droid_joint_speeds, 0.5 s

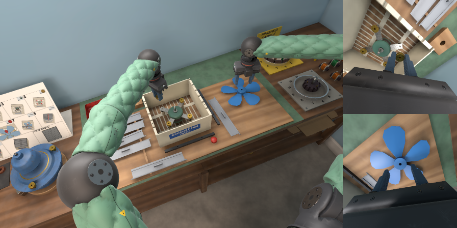R joints 11 110 -18 112 -74 77 62, 561 -670 91, 0 0 -100, -73 -68 0, 58. L joints 121 -10 -121 65 -46 75 147, 802 -308 165, 0 0 -100, 100 -7 0, 22. Torso joints 458. Base. Camera 289 65 879, 45 -38 -81, -75 -65 -11

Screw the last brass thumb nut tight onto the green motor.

[0.00, 0.00, 0.00, 0.00, 0.00, 0.00, 0.00, 0.47, -0.09, -0.03, -0.06, 0.02, -0.04, -0.11, 0.11, 0.87, 0.000, 0.000, 0.000, 0.000]
